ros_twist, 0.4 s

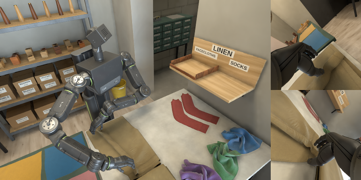R 541 -317 53, 27 15 -95, 35 91 25, 45, tips 12 11 105, 18 68 105, 3 68 106, -11 69 102, -23 70 92. L 197 -246 54, -4 -10 -99, 35 93 -11, 45, tips 12 -10 105, 18 -68 105, 3 -68 106, -11 -69 102, -24 -71 92. Base. Camera 929 -602 907, -56 59 -58, 76 64 -8

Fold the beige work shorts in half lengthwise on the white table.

right_twist: {linear: {x: -0.081, y: 0.074, z: 0.029}, angular: {x: -0.36, y: 0.34, z: 0.03}}
right_gripper: {position: 0.049}
right_thumb: {thumb_x: -0.001, thumb_y: -0.003, thumb_z: 0.000}
right_index: {index_x: 0.000, index_y: 0.002, index_z: 0.000}
right_middle: {middle_x: 0.000, middle_y: 0.004, middle_z: 0.000}
right_ring: {ring_x: 0.000, ring_y: 0.000, ring_z: 0.000}
right_little: {little_x: -0.001, little_y: 0.003, little_z: 0.000}
left_twist: {linear: {x: 0.040, y: 0.035, z: 0.021}, angular: {x: -0.17, y: 0.06, z: 0.02}}
left_gripper: {position: 0.049}
left_thumb: {thumb_x: 0.000, thumb_y: 0.002, thumb_z: 0.000}
left_index: {index_x: 0.000, index_y: -0.006, index_z: 0.000}
left_middle: {middle_x: 0.000, middle_y: -0.004, middle_z: 0.000}
left_ring: {ring_x: 0.000, ring_y: -0.003, ring_z: 0.000}
left_little: {little_x: 0.000, little_y: -0.003, little_z: 0.000}
cmd_vel: {linear: {x: 0.000, y: 0.000}, angular: {z: 0.000}}
